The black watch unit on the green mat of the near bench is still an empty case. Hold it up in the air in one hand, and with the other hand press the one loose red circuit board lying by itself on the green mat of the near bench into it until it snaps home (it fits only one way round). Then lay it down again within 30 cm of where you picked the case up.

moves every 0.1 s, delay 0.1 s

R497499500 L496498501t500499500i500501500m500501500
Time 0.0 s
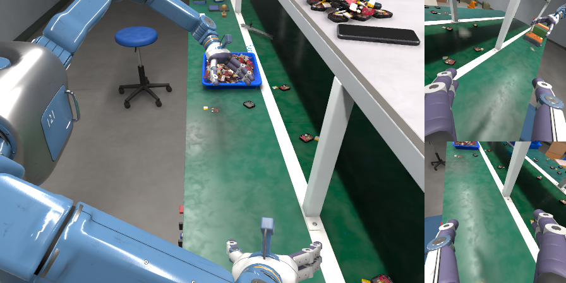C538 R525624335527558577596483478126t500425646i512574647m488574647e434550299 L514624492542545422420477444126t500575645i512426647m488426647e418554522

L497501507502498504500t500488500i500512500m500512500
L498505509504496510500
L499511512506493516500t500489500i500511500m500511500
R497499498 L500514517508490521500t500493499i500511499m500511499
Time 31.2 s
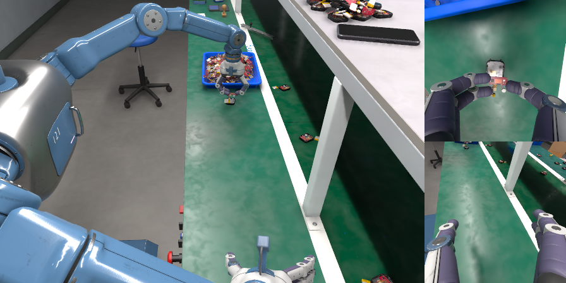C538 R525636335527558576596484478126t500425646i512574647m488574647e434561300 L516662538498600501598502480021t500525630i512485632m488489631e443577505

L492511507500499500500
L492513507500498500500
L492512505
L493509502
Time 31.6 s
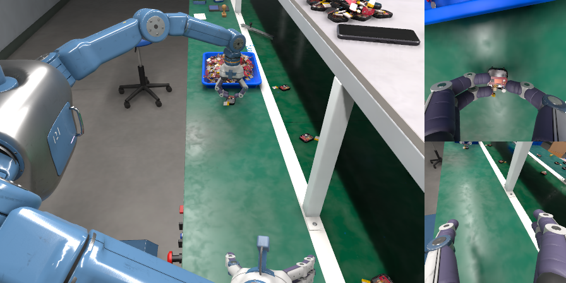C538 R525636335527559576596484478126t500425646i512574647m488574647e434561300 L515668541497600501598503482021t500525630i512485632m488489631e444583505

L493506500
L493503499
hold
hold
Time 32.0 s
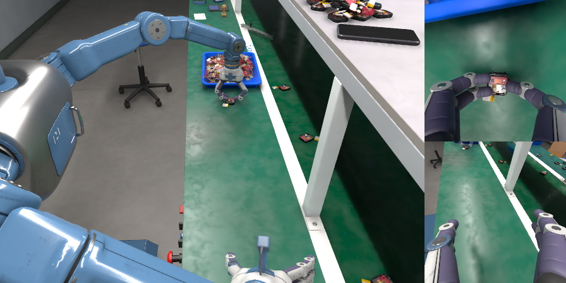C538 R525636335527558576596484478126t500425646i512574647m488574647e434561300 L515670541497600501598503482021t500525630i512485632m488489631e445584506

hold
L494499499
Lt500497498i500503498m500501500
Lt500501500i500501500m500501500
Lt500502500i500498500m500498500
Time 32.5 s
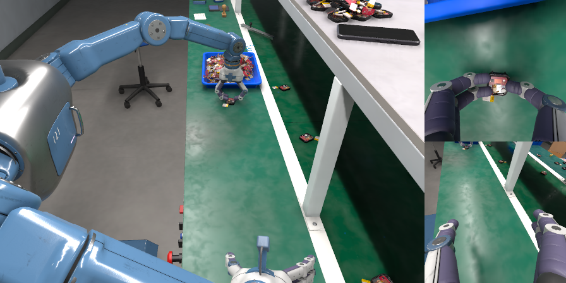C538 R525636335527558576596484478126t500425646i512574647m488574647e434561300 L515670541497600501598503482021t500525630i512485632m488488631e445584505

Lt500505500i500496500m500495500
Lt500510501i500487500m500485500
Lt500515504i500484499m500482500
Lt500514505
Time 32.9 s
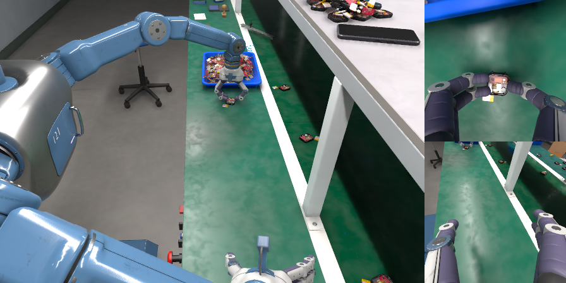C538 R525636335527558576596484478126t500425646i512574647m488574647e434561300 L515670541497600501598503482029t500529629i512481632m488483631e445584505

Lt500502499i500493499
Lt500495497
Lt500493497
L493499498m500499500
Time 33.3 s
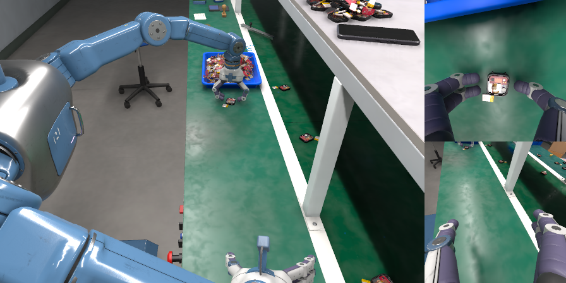C538 R525636335527559576596484478126t500425646i512574647m488574647e434561300 L515670541497600501598503482051t500537631i512468631m488469631e445584505

L494501497t500498499
L496502496
L496503496500500499500
L495502496
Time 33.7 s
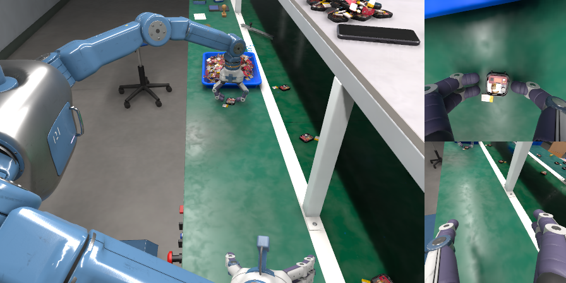C538 R525636335527559576596484478126t500425646i512574647m488574647e434561300 L516671541497600501598503481047t500533629i512468631m488469631e445585505

L494500498
hold
hold
hold
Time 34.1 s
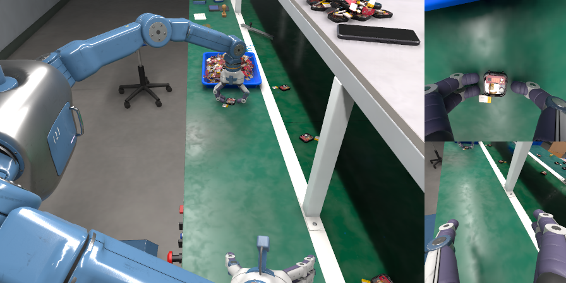C538 R525636335527559576596484478126t500425646i512574647m488574647e434561300 L516672540498600500598502481047t500533629i512468631m488469631e446585505

hold
hold
L493498498
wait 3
L494499499
L494500499
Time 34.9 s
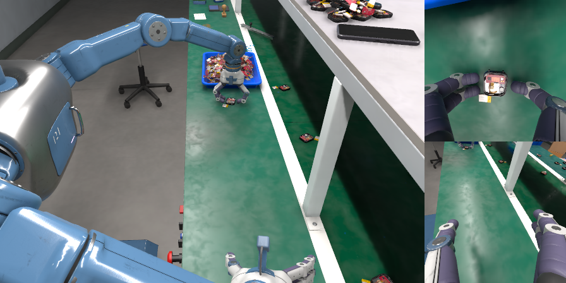C538 R525636335527559576596484478126t500425646i512574647m488574647e434561300 L516672540498600500598502481047t500533629i512468631m488469631e445585505

L493501499
L493502499
R497499500 L493498499
hold
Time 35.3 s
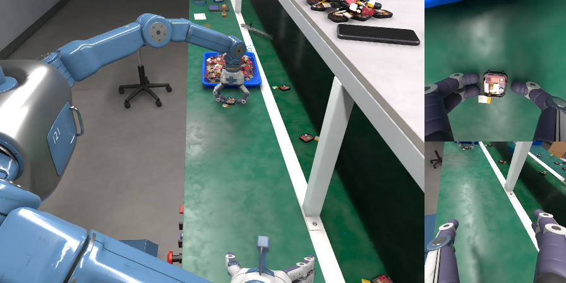C538 R524636335527558576596484478126t500425646i512574647m488574647e434561300 L516673540498600500598502481047t500533629i512468631m488469631e446585505

hold
hold
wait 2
Lt500496500i500505500m500505500
hold
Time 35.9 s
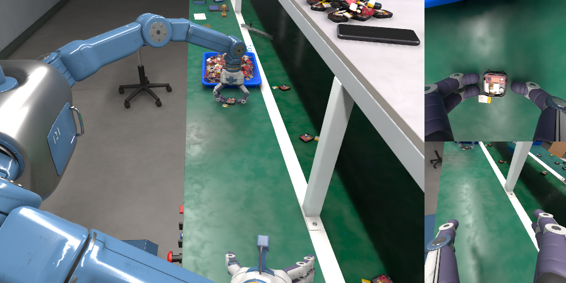C538 R525636335527559576596484478126t500425646i512574647m488574647e434561300 L516673540498600500598502481046t500532629i512469631m488469631e446585505

Li500505500m500505500
L493499499t500494500i500505500m500505500
Li500505500m500505500
Li500505500m500505500
